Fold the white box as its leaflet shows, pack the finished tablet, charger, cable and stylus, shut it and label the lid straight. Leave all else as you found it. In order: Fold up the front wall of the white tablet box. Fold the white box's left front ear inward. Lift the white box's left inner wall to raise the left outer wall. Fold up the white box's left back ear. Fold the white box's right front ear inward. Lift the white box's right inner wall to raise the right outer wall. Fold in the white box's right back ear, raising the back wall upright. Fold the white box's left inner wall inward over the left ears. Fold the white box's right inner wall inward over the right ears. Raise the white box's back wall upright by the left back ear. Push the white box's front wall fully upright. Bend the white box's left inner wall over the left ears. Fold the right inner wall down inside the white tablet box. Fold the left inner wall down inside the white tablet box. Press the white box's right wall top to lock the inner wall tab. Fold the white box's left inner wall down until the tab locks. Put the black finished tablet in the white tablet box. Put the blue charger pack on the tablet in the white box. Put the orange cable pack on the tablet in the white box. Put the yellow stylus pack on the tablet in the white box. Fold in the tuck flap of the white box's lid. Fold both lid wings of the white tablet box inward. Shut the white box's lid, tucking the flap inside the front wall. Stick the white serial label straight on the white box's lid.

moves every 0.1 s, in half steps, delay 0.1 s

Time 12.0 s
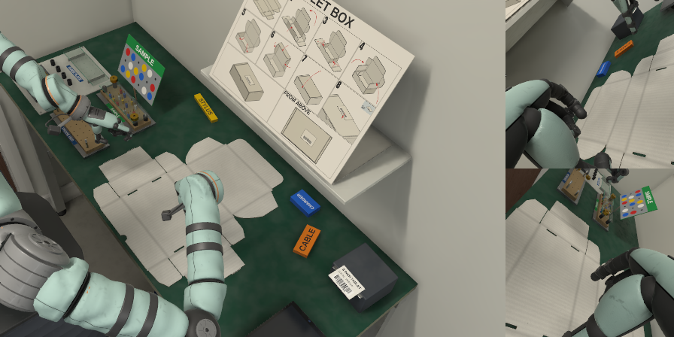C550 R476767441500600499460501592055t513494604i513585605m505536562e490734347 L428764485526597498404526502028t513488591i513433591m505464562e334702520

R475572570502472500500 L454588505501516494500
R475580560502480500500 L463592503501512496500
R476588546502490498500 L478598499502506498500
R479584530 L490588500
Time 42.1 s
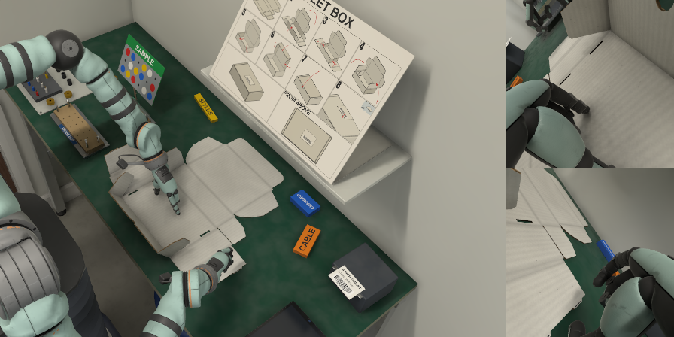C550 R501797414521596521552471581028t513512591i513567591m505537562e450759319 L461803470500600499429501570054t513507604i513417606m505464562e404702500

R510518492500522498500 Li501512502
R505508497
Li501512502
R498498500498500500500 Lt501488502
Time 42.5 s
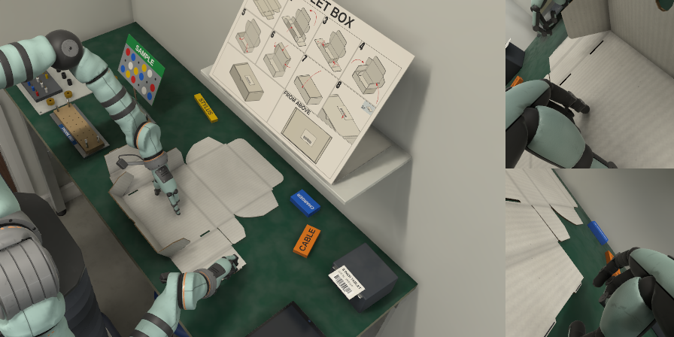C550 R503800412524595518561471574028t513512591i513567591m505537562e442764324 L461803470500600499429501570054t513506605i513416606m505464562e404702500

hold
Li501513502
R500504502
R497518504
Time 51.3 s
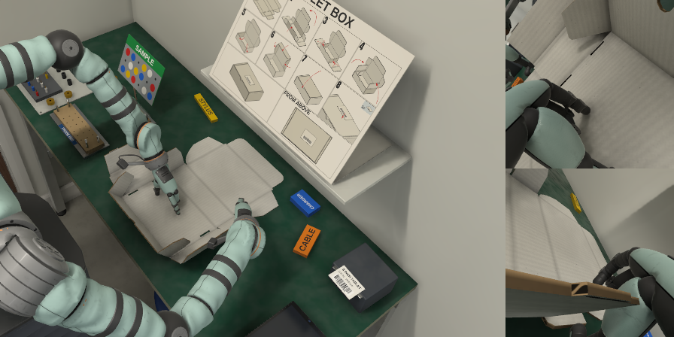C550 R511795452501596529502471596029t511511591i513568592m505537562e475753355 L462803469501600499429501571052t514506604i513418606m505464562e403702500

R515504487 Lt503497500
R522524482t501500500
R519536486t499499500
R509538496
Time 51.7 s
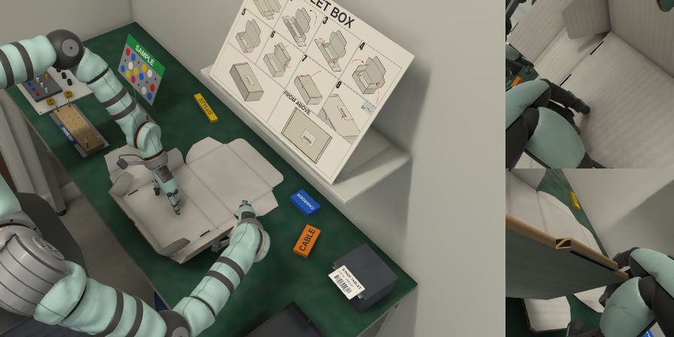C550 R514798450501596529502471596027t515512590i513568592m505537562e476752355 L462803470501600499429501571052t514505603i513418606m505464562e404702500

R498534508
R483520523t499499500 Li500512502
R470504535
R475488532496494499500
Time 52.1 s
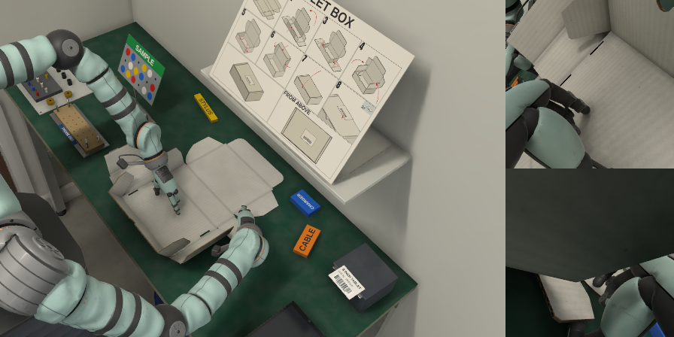C550 R513804451501596529502471596028t514511590i513568592m505537562e474754359 L462803470501600499429501571052t514505603i513418606m505464562e404702500

R483478521492486498500
R487476516490482498500
R486476518490482498500
R487480516491482496500t500504500i500496499m500500499
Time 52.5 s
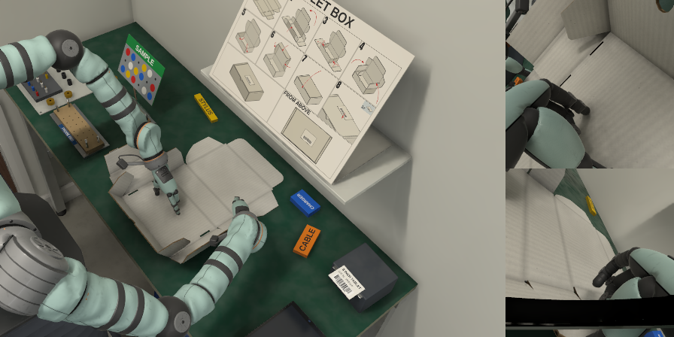C550 R509800456500597524492476597029t512510591i513568592m505537562e476752362 L461803469501600499429501571052t514505603i512418606m505464562e404702500

R487484512491482496500t501509499i501491498m500500497
R488484510491482496500t501515497i502486495
R488484510491482496500t502515497i502487496m500500497
R488486510493482496500t501508498i501494498m500500497 Li501511501
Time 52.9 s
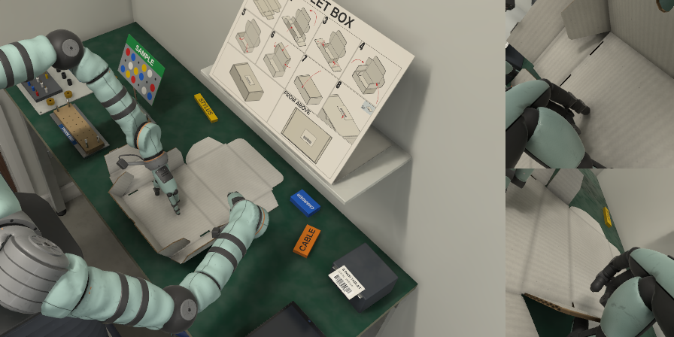C550 R506797458500598517478483596014t513520589i515556588m505537560e479748366 L461803469500600499429501571052t514505603i512418606m505464562e404702500

R488490510495482497500t500491502i499504504m500500503
R488492510495482497500t500491502i498509504m500500502
R488492508493482496500i499506503m500500504 Li501511502
R489494506493482494500 Li501512502
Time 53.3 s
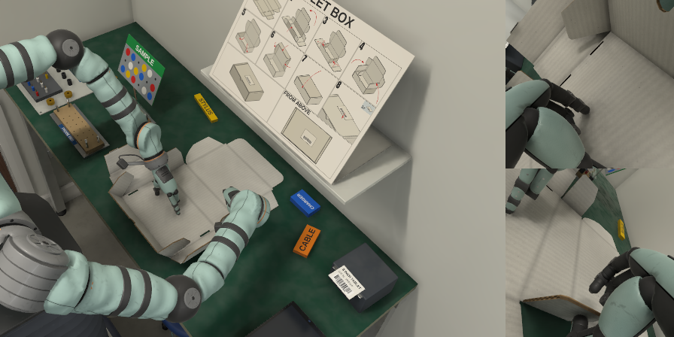C550 R504795460500599513465488593019t513516590i514559591m505536561e480745370 L462803470500600499429501571052t514505603i513418605m505464562e404702500

R491496504495482495500t500499500
R491496504495482495500t501505499i501495499m500500499
R493496505495482495500t501512497i502489496m500500497
R493496503495482497500t502518495i503485493
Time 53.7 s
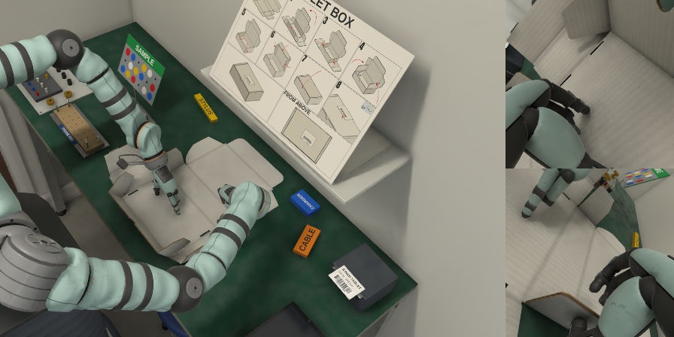C550 R502795461503600509452494587017t514517590i515557591m505536562e481743374 L462803470500600499429501571052t514505603i513418606m505464562e404701500

R494498501493482496500t501515495i502488494m500500497
R496498499493482494500i501494498m500500497
R496498499495484497500t500506498i499501502m500500497
R501498496t501508497i500500502
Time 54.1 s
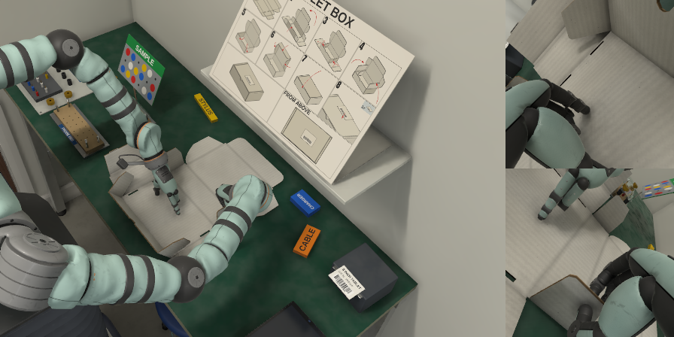C550 R502795460505600505440499580001t514527588i517544585m505538559e481740378 L462803470500600499429501571052t514505603i513418606m505464562e404702500

R506498493500498500500t501506498i500501501m500500497
R504498493t500498503i498507505m500500502
Rt500497503m500499503
Rt500497503m500499504
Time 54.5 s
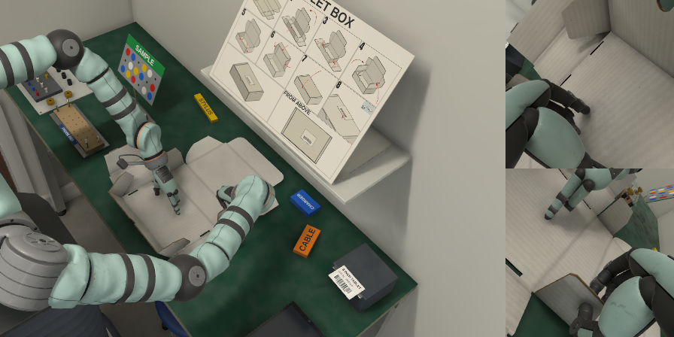C550 R503795459505600505438500578001t515529589i516547588m505538558e482740378 L462803470500600499429501571052t514505603i513418606m505464562e404701500

Rt500500501i500498501m500499504
Rt500502500i500495500m500499502
hold
Rt500502499i500495500m500500499
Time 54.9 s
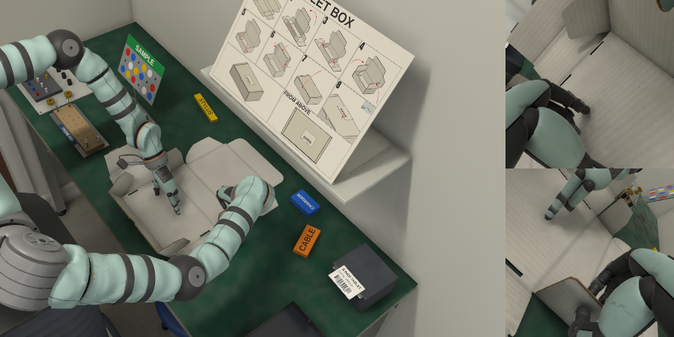C550 R503795459505600505438500579003t514527591i515549592m505537563e482740378 L462803470500600499429501571052t514505603i513418606m505464562e404701500

Rt500501499i500495500
Rt500500499i500497499
Rt501505497i501496497m500500499
Rt502512494i502491493m500500498
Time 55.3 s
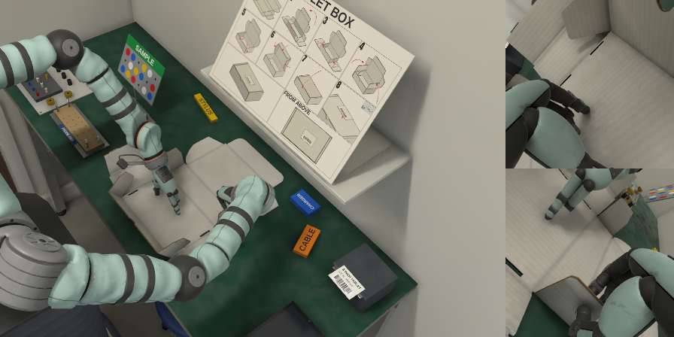C550 R503795459505600505438500579001t514527590i516544591m505537562e482740378 L462803470500600499429501571052t514505603i513418606m505464562e404701500

Rt502518489i503487489m500500497
R492494498498504500500t503518489i503488490
R485488495498508500500t503520489i503486490m500500497
R475486491500514500500
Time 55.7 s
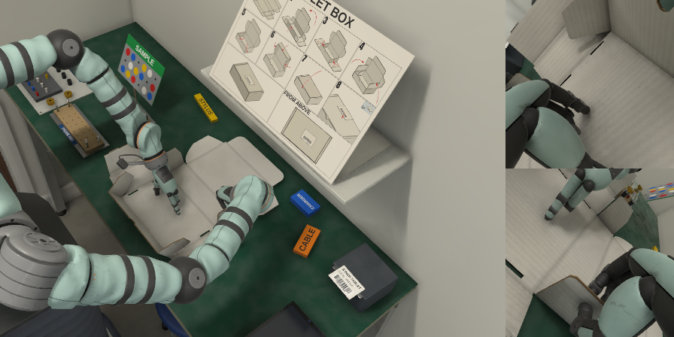C550 R502794459506600504439500579000t515530589i517541589m505537560e482740377 L462803470500600499429501571052t514505603i513418606m505464562e404701500

R468486489502518500500t503520488m500500497
R462490486500518500500i504486488
R460496484500518502500m500500498
R460502484500520502500t505520486m500500498
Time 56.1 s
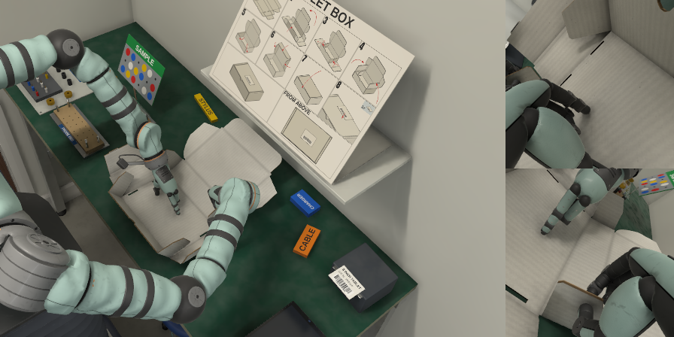C550 R496792456507600503450500587000t513530591i516541591m505538557e482743369 L462803470500600499429501571052t514505603i513418606m505464562e404701500

R462506484500520502500
R462512484500520502500
R464516486500520500500t506519488i504485487m500500498
R466522489500520500500 Li500512502
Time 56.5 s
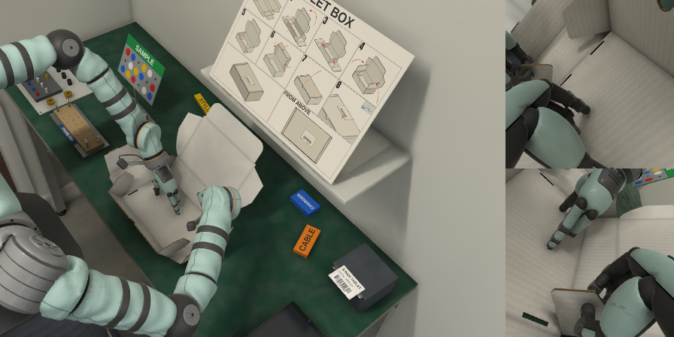C550 R489793453507600502464500593000t512531590i516542591m505538555e480747361 L461803470500600499429501571052t514505603i513418606m505464562e404702500

R469524492500520502500
R475522493500516502500
R482518496500510502500t506518489i504484485m500499499
R490512500
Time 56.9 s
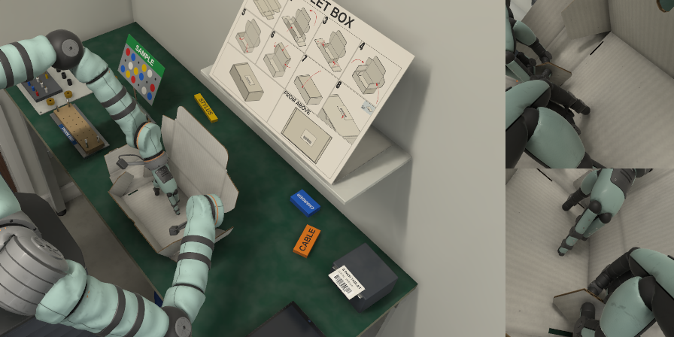C550 R484796451507600502477500597000t512531590i516543592m505539552e476751357 L461803469500600499429501571052t514505603i513418606m505464562e404702500

hold
hold
R496508499
R496510499
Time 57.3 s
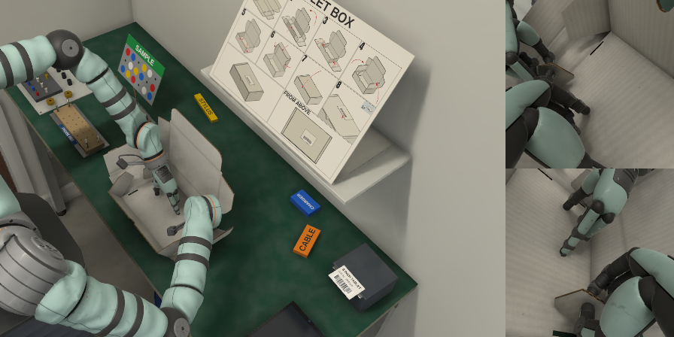C550 R483797451507600502478500598000t512531590i516542591m506538552e476752356 L461803469500600499429501571052t514505603i513418606m505464562e404702500

R496514499
R498514502
R498514500
R500516500500502502500
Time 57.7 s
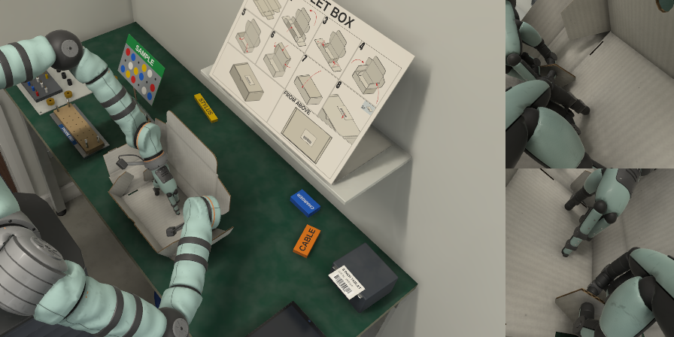C550 R483798451507600502478500598000t513531590i516542591m506538551e475752356 L461803469501600499429501571052t514505603i512418606m505464562e404702500

hold
hold
hold
R502514500 L495494503t503499500i501509501
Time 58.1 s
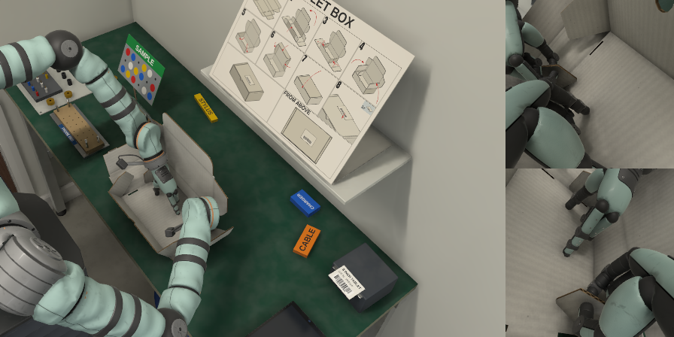C550 R482798451508600502479500598000t513531590i516542591m506538550e475753356 L461803469500600500429501571052t513505603i512418606m505464562e404702500

R502516500 L493470503500498502500t503498500i502511501
R504516499t504519488i504485487 L491442504500492500500t499505500i501500500
L483428503498486498500t497507500i500487498
L481434502495478495500i499485498
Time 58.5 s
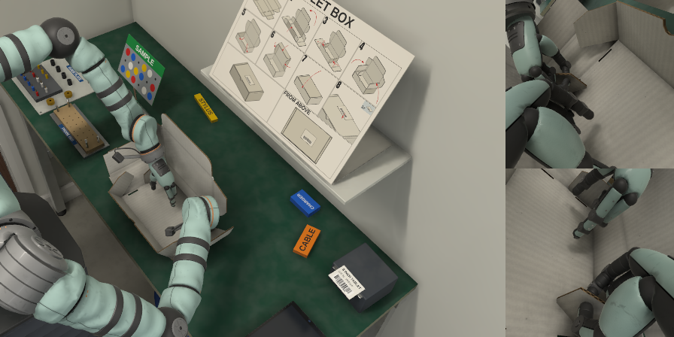C550 R482798451508600502479500598000t514530590i516542591m506538550e475753356 L459794470501600500426501568049t515506604i514425607m505464562e402695502

L483446505491470492500i499490497
R503518496 L480454506491468492500
L476460509491468492500i500497499
R505518497 L469466512491468492500
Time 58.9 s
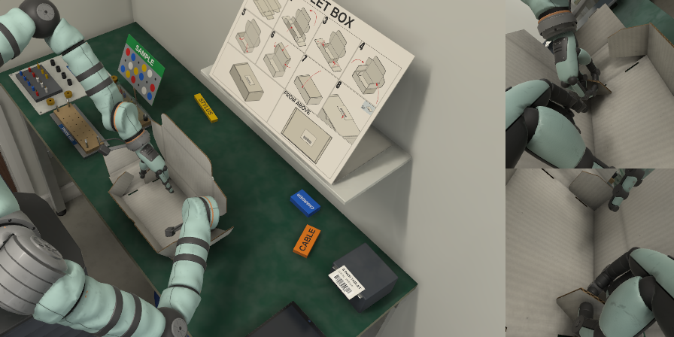C550 R482798451508600502479500598000t514530590i516542591m506538550e475753356 L455783471507600495414509549059t513510603i513415605m505464562e391688510

L462472515491468492500
L458480518491466492500
L456486517491466492500
L456488517492468490500
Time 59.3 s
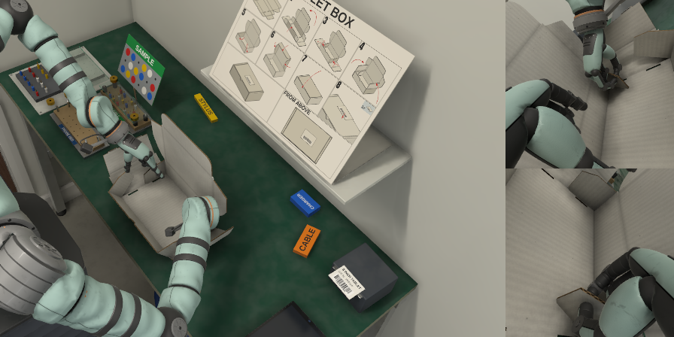C550 R482798451508600502479500598000t514530590i516542591m506538550e475753357 L446777475515598492405517525060t513511603i513411604m505464562e373693519

L457490520492468490500
L457492520491468492500
L455494519491468492500e427526499
L457494520491466492500e431524496
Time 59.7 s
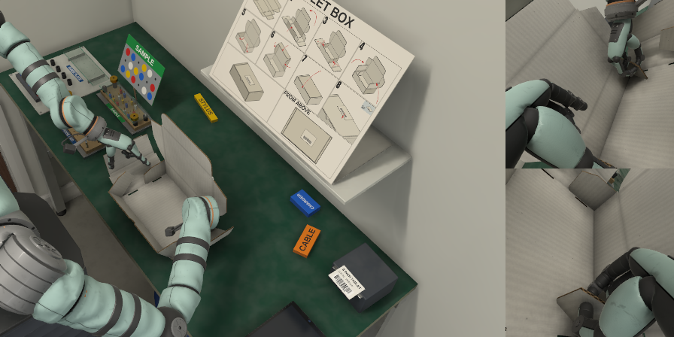C550 R482798451508600502479500598000t514530590i516542591m506538550e475753357 L437775478523597491403524503060t513511603i513411604m505464562e353702522

L457496520491466492500e432524492
L457500522492468490500e437522489
L459500522494468491500
L459504522493466493500
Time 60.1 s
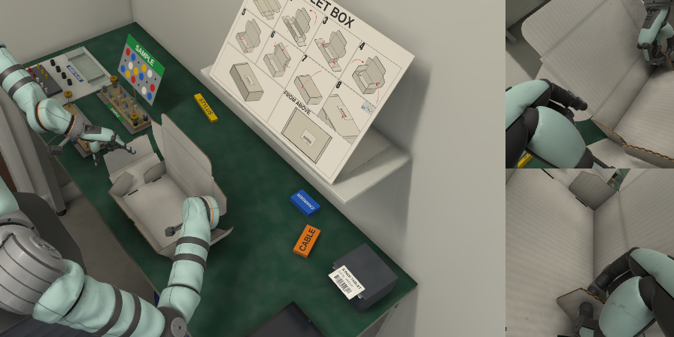C550 R482798451508600502479500598000t514530590i516542591m506538550e475753357 L426774484533594492408530474061t513511603i513411604m505464562e338706520

L459506522491466492500
L459508522491468492500
L461514523493470493500
L465540519497480495500
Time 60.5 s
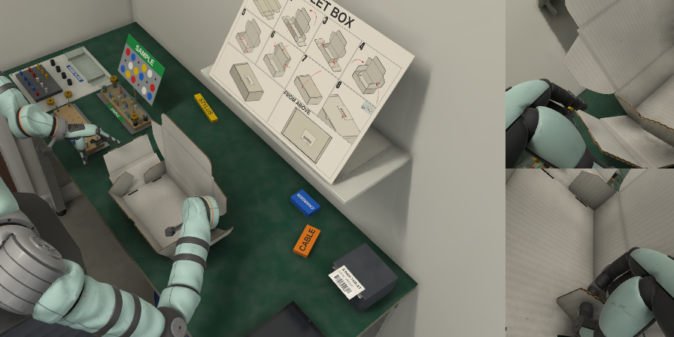C550 R482798451508600502479500598000t514530590i516542591m506538550e475753357 L417776489541591495420533450061t513511603i513411604m505464562e327709517

L470564516e480530486
L484564507e498532491
L500548498
L505526495
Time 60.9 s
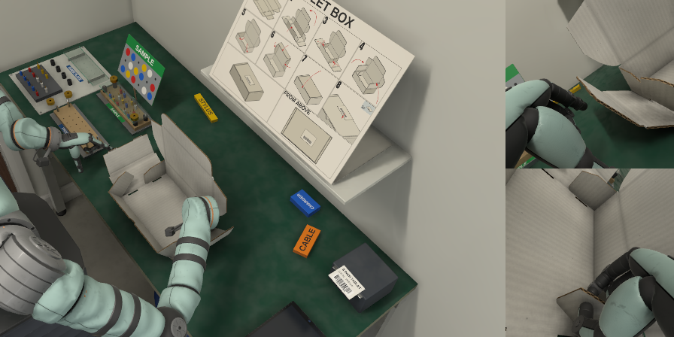C550 R482798451508600502479500598000t514530590i516542591m506538550e475753357 L411788492543590497424534445061t513511603i513411604m505464562e322715514

hold
hold
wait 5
L504498499m500500501
Li501500500m500499510
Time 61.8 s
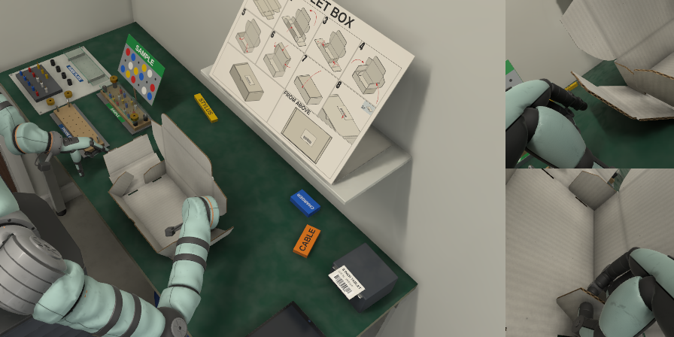C550 R482798451508600502479500598000t514530590i516542591m506538550e475753357 L411790491542590497424534445061t513511603i513411604m505464562e323718514

L504498501i503500500m499492527
Li504499500m498468539
Li504498500m499450532
Lm500462516
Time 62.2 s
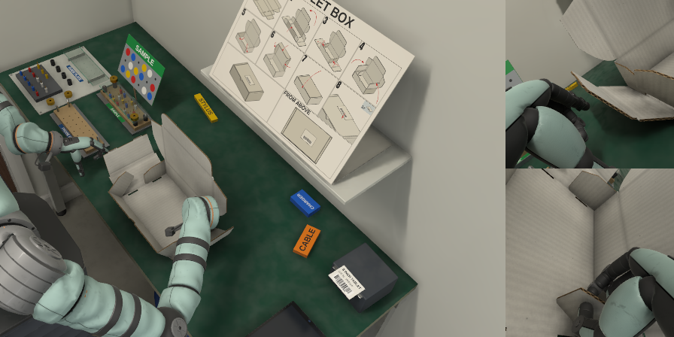C550 R482798451508600502479500598000t514530590i516542591m506538550e475753357 L411790491542590497424534445068t513511603i516413605m504447598e323718514

Lm500477502
Lm500489499
hold
L515494489502498500500t500498501i500502501m500498500
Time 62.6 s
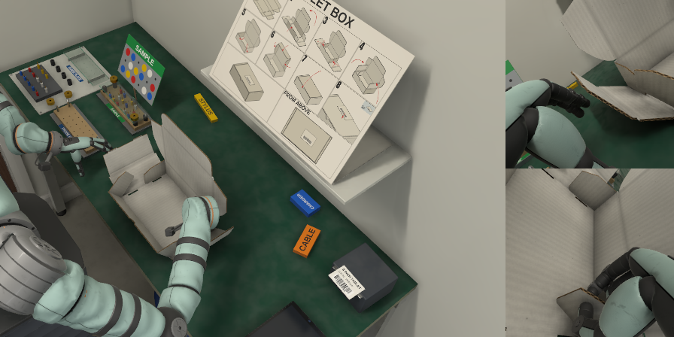C550 R482798451508600502479500598000t514530590i516542591m506538550e475753357 L411790491542590497424534445081t513510603i518411604m504414605e323718514

L532488472505494503500
L545484458509488504500
L552482447513484505500e557574483
L550486445515480505500e564588468
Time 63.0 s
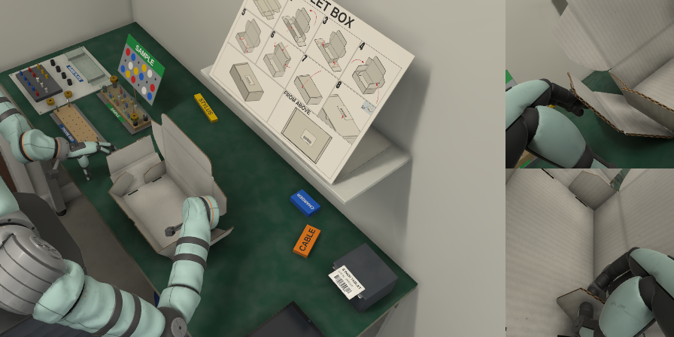C550 R482798451508600502479500598000t514530590i516542591m506538550e475753357 L418788485541591505427536442081t513509604i518413605m504412605e328725513

L545492448515476505500e560598449
L540496453515474505500e555600434
L537500461513472507500e550592425
L537504477510482510500i501500500
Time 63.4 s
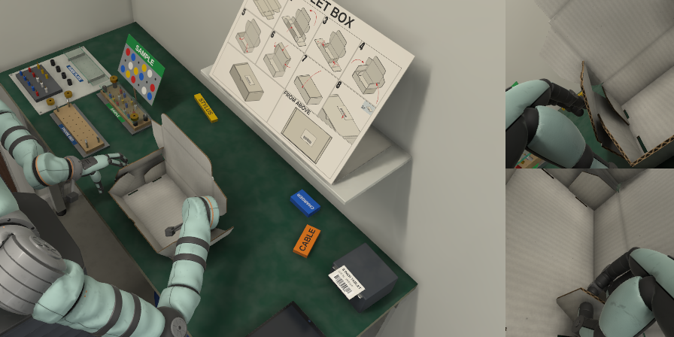C550 R482798451508600502479500598000t514530590i516542591m506538550e475753357 L427786475535591522437540433081t513508604i517413605m504412605e341745503

L544504497507502514500
L547508512506520511500
L547510518503532507500
R504520499 L537512518497524505500i503499500e528454543
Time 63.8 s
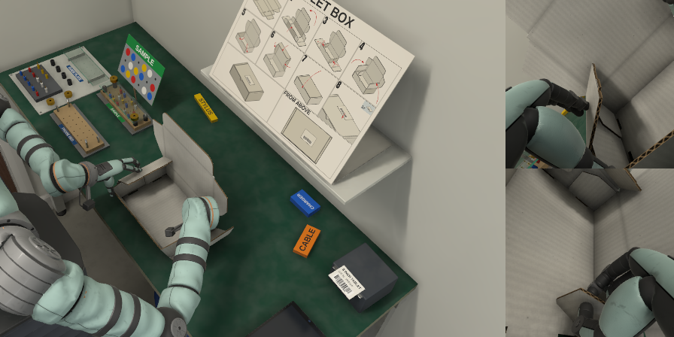C550 R482798451508600502479500598000t514530590i516542591m506538550e475753357 L434787474529592526434539436081t513510604i516414605m504412605e351751498

L520510514493502507500e518484514
L508510510490486510500e510508492
L506512509489484514500t500497501
L506516511487488516500
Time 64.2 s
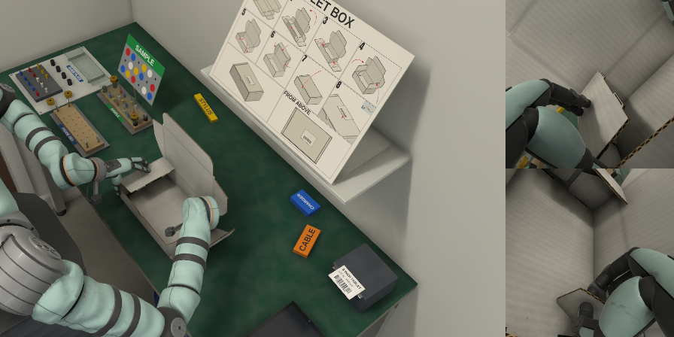C550 R482798451508600502479500598000t514530590i516542591m506538550e475753357 L438789476524595521429532437081t512510603i519412605m504411605e355747502

L508520512484494517500
R504520499 L506520509485498515500t501494502i499504501m500506502
L505516507t501493502i499505501
Lt501493502m500510502
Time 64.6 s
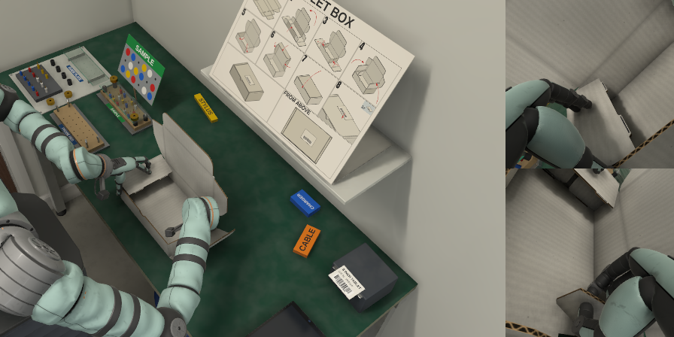C550 R482798451508600502479500598000t514530590i516542591m506538550e475753357 L439790477515598514429521432081t511509604i519415606m504405603e357747501

Lt501493502i499503501
Lt501494502i499503501m499512503
Lm498511503
Rt502510495i502492494m500500502 Lt502497501i500502500
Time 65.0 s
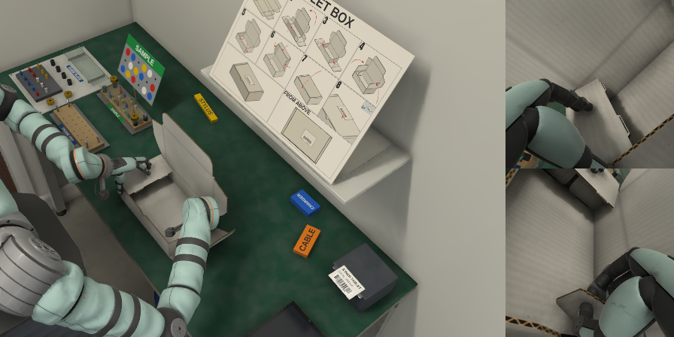C550 R482798451508600502479500598000t514530590i516542591m506538550e475753357 L439790477515598514429521433081t511506605i518417606m505406603e357747501

Rt500499500i500499500m500500501 Lt501498501i500501500m498510503
Ri500501500 Lt501499500i500500499m498510502
Rt500499500i500502501m500500501 Li500499500
Rt500499500i499504501 Lt501500500
Rt500498500i499504500m500500503 Lm498509502
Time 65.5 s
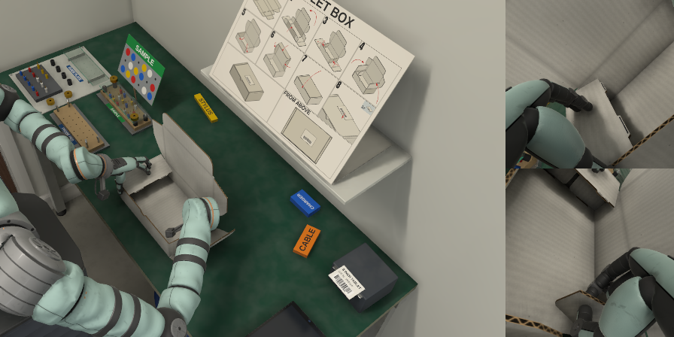C550 R482799451507600502479499598000t513527590i516542591m506538548e475753357 L439790477515598515429521433081t511507604i518417606m505406603e357747501

Rt500493500i498511500m500499508
Rt501491501i499510500m499499510
Rt501492501m499500515
Rm499500512 Lm499508503
